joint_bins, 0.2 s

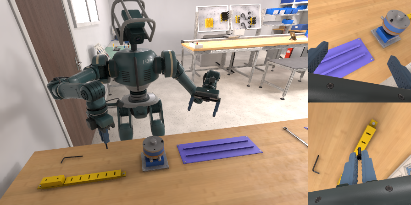R joints 90 27 -78 75 -93 103 -82, 548 -149 189, 0 -1 -100, 77 64 0, 9. L joints 7 38 24 129 -107 88 -17, 431 294 193, 64 -50 -58, -62 -79 -1, 110. Torso joints 403. Base. Camera 1036 -2 604, -87 10 -48, 13 99 -4

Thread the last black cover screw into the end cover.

130 108 128 123 129 127 122 1 128 128 128 128 128 128 128 254 128 128 128 128
